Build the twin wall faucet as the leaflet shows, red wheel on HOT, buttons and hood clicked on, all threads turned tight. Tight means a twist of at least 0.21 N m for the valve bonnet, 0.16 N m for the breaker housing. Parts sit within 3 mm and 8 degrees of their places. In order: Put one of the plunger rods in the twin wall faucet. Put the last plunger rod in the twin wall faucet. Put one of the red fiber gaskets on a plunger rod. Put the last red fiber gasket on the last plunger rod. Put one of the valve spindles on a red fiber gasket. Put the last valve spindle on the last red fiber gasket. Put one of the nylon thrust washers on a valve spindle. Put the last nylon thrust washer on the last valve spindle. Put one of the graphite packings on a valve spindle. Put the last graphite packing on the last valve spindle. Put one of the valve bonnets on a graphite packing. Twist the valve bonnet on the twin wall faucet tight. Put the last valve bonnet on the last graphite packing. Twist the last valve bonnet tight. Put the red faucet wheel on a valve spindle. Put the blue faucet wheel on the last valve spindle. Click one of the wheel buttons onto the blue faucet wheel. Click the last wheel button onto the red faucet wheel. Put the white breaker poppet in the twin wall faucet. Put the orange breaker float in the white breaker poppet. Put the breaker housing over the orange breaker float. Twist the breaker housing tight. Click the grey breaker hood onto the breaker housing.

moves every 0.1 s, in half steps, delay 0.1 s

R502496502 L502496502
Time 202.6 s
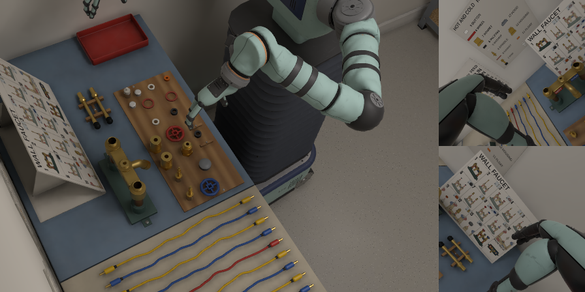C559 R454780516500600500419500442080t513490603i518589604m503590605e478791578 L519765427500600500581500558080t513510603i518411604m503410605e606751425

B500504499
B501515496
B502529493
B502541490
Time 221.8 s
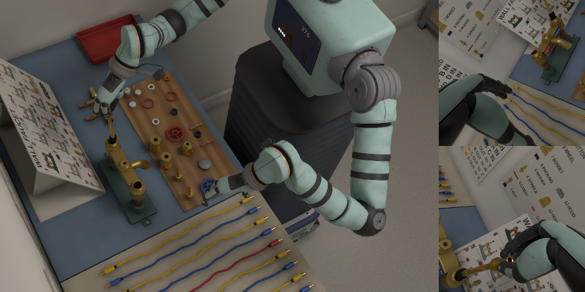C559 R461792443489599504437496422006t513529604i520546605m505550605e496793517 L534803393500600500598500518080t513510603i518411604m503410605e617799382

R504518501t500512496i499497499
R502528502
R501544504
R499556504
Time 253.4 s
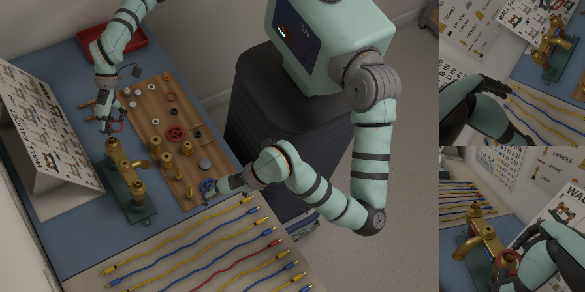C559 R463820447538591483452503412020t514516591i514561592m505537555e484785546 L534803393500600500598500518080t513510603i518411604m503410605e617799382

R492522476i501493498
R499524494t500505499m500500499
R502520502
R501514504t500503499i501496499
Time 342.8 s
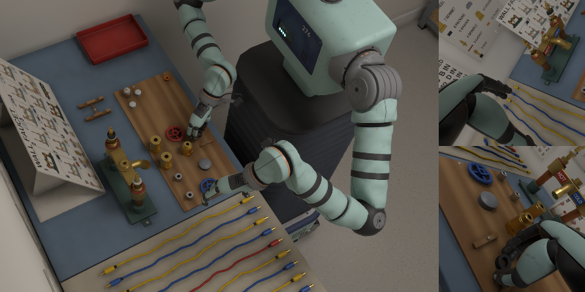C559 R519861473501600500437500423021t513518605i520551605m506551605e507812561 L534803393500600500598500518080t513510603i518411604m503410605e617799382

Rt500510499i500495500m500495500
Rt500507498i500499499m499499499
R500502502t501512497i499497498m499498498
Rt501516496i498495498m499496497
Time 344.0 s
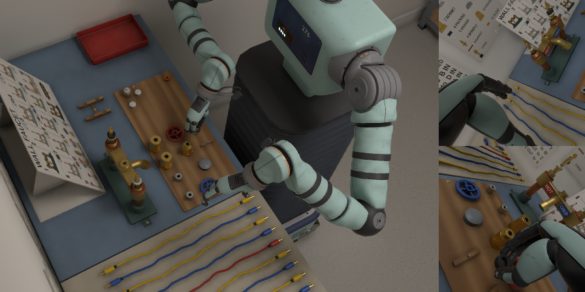C559 R516848469500600500438500422015t512521605i521549606m506548605e503809558 L534803393500600500598500518080t513510603i518411604m503410605e617799382

R461426441500494500500
R459430437500494500500
R457432437500496500500
R458430435498496500500
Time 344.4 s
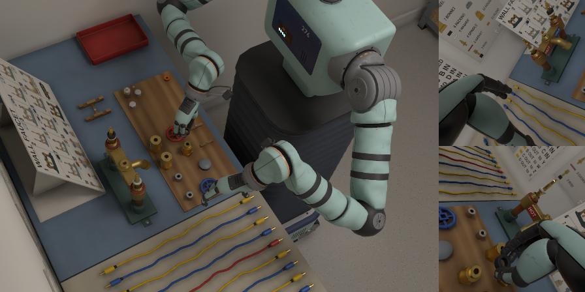C559 R508832455501600500441501419015t512521605i520549606m506548605e496803545 L534803393500600500598500518080t513510603i518411604m503410605e617799382

R460430435498494502500
R459432437500494502500
R457432437500494500500
R456434434498494500500t502513497i499493497
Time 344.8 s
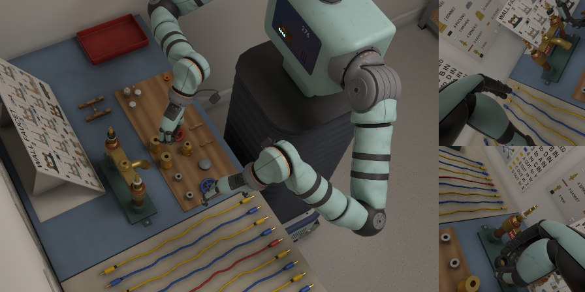C559 R498817440501600501445501417015t512521605i520549606m506548605e490793531 L534803393500600500598500518080t513510603i518411604m503410605e617799382

R454442432498496502500t502514497i498492497m499494497
R451458427498496502500t502515496
R449472423498494502500
R452488430498494502500
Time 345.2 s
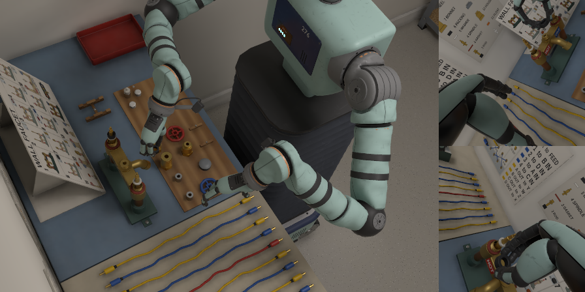C559 R488807424501600501448501415015t513521605i520549605m505548605e489782517 L534803393500600500598500518080t513510603i518411604m503410605e617799382

R459500441
R470504461498498502500
R483504479
R491500493
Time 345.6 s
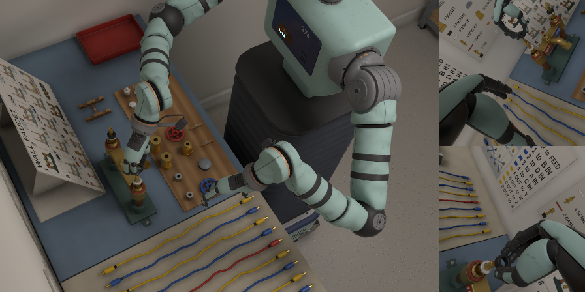C559 R480807411501600501451501413015t513521605i520549606m505548605e493776505 L534803393500600500598500518080t513510603i518411604m503410605e617799382

hold
R501498504498500502500
hold
hold
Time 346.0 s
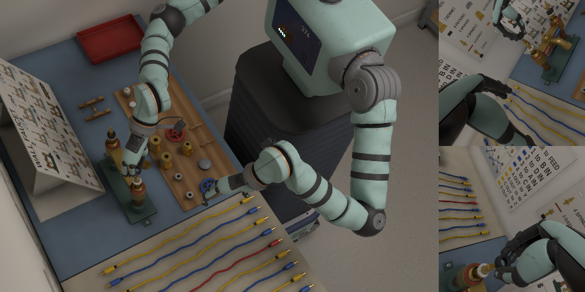C559 R479807411501600500451500413015t513521605i520549606m505548605e494776504 L534803393500600500598500518080t513510603i518411604m503410605e617799382

R500502502498500500500
R500508502496500499500
R502514502496500499500t501514497
R502520502
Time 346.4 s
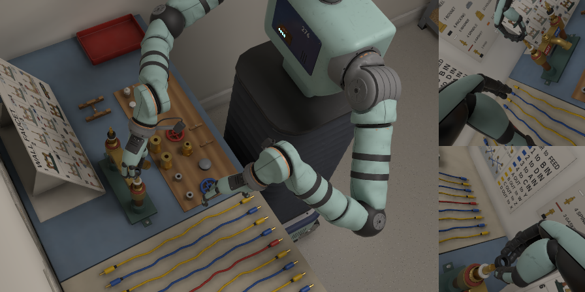C559 R479809410501600498451499413015t513521605i520549606m505548605e494777505 L534803393500600500598500518080t513510603i518411604m503410605e617799382

R502524502
R500524502
R500524502
R502522502
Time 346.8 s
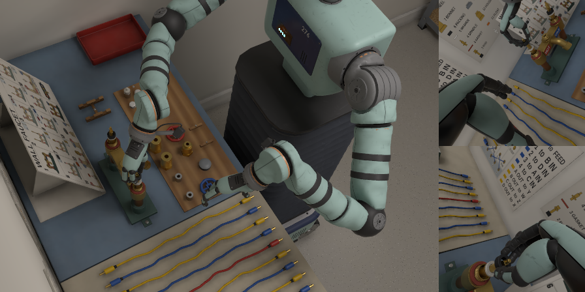C559 R479815410501600498451498413015t513521605i520549606m505548605e495780505 L534803393500600500598500518080t513510603i518411604m503410605e617799382

R502520502
R502516502
hold
hold
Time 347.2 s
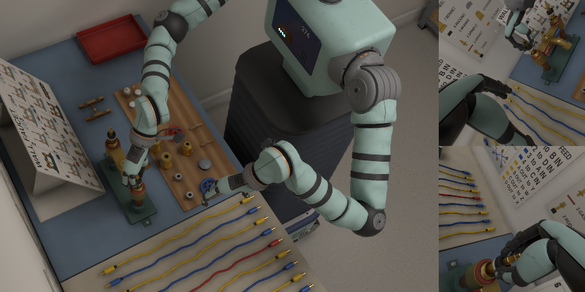C559 R479819410501600498451498413015t513521605i520549606m505548605e496782505 L534803393500600500598500518080t513510603i518411604m503410605e617799382

hold
R499498504t500507499i499496499m500497499
Rt500501500i500499500m500499500
Rt500499500i500501500m500501500
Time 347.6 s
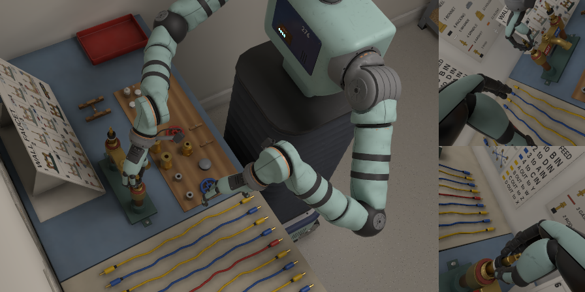C559 R479819410501600497451498413016t513520605i520549606m505548605e496782505 L534803393500600500598500518080t513510603i518411604m503410605e617799382

R502498502t500499500i500502500m500502500
Rt500498500i500503500m500503500
Rt500498500i500503500m500503500
Rt500494499i500510499m500511500
Ri500511499m500512500
